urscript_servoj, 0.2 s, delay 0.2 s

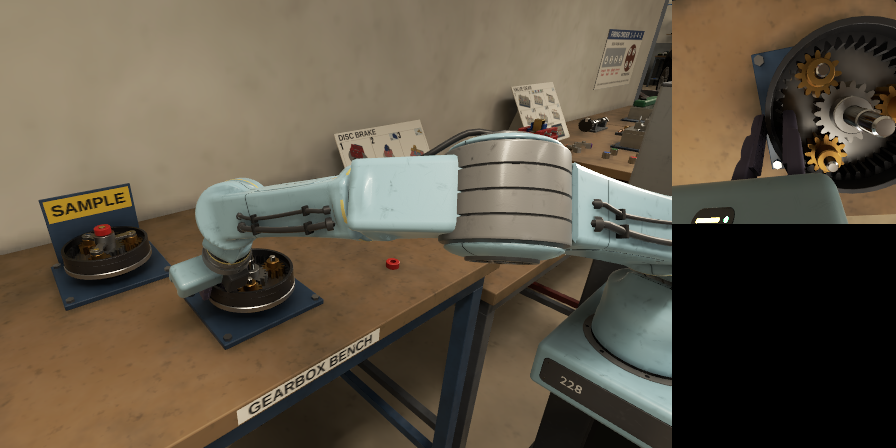R joints 8 69 -66 80 -114 -49 28, 532 -483 59, -1 -51 -86, -100 -3 3, 19. Torso joints 516. Base. Camera 741 65 431, -58 -70 -42, -77 64 1
servoj([0.1316, 1.2008, -1.1445, 1.3887, -1.9822, -0.8555, 0.4867])
rq_move(189)
set_torso([0.516])
set_base([0.000, 0.000, 0.0000])

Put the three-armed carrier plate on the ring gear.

servoj([0.1291, 1.1913, -1.1511, 1.3905, -1.9873, -0.8666, 0.4889])
